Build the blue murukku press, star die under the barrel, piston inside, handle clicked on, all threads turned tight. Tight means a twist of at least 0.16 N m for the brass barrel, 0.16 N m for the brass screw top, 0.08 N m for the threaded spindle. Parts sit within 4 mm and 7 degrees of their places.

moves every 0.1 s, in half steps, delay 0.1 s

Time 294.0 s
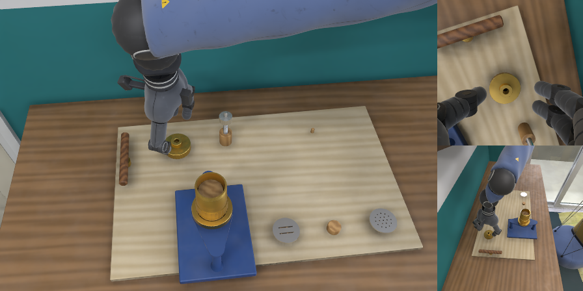C554 R474670389499599517530484594068t500454677i515544678m485544678e569538329

R501514494492500499500
R505528494482500498500
R505544496476500498500
R502550499477500499500t500504500i500496500m500496500
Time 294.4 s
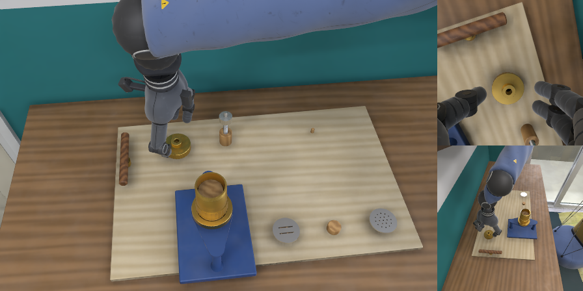C554 R475674388499600509530492595068t500454677i515544678m485544678e567544331

R499546498487500499500t500505500i500495500m500495500
R500532497t500505500i500495500m500495500
R501516494500500500500t500505500i500495500m500495500
R502506496t500505500i500495500m500495500
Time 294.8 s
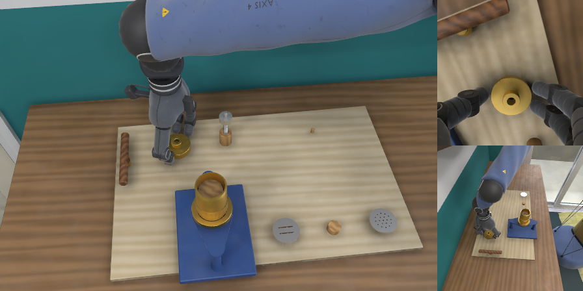C554 R475682388500600500530500595059t500459677i515540678m485540678e566549333

Rt500505500i500495500m500495500
Rt500506500i500495500m500501500
Rt500502499i500499499m500499499
Rt500505498i500496499m500496499
Rt500508498i500494499m500492499
Rt500510498i500492499m500492499
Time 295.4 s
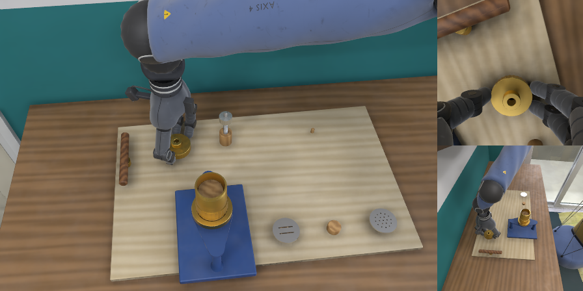C554 R475682389500600501530500595052t500463676i515537678m485537678e566550333

Ri500493499
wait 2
R500482490507500500500
R502460482514498499500
R503440473528498502500
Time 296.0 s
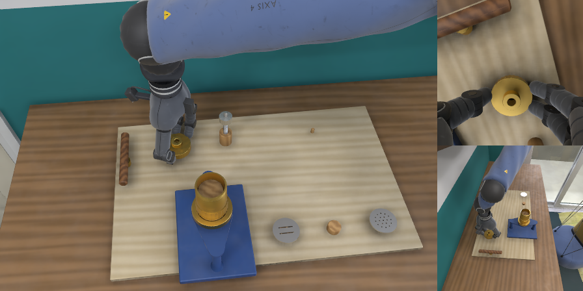C554 R475679387500600505530495595051t500463676i515536678m485537678e568545332

R505430466537496503500
R507412455528492502500
R510396449513490498500
R514388441504488495500
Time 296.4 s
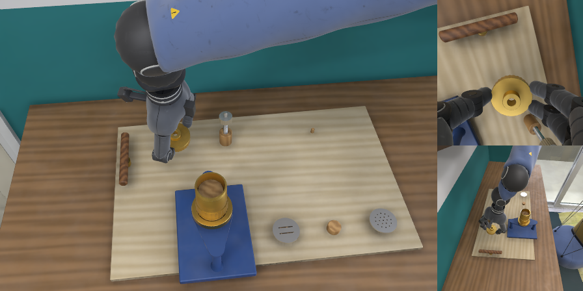C554 R477661379498597525525477594051t500463676i515536678m485537678e575528326

R518388436499488496500
R525394428499486496500
R533402422498486494500
R543416412494488495500e534450468
